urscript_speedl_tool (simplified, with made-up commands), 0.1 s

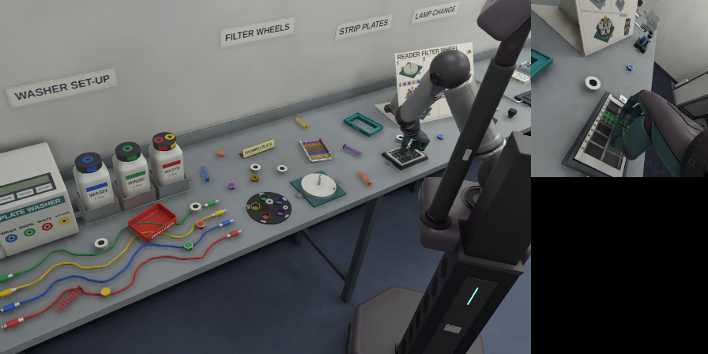R 609 986 1357, -3 100 1, 84 2 54, 5, tips 18 32 107, 18 60 108, 7 45 63, -10 42 56, -22 41 51. Base. Camera 1007, 4 64 76, 100 -6 0

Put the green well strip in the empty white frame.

speedl(in_tool([0.001, 0.002, 0.014, 0.00, 0.00, 0.00]), a=5)
rq_move(255)
set_thumb([0.000, 0.000, 0.000])
set_index([0.000, 0.000, 0.000])
set_middle([0.000, 0.000, 0.000])
set_ring([0.000, 0.000, 0.000])
set_little([0.000, 0.000, 0.000])
set_base([0.000, 0.000, 0.00])
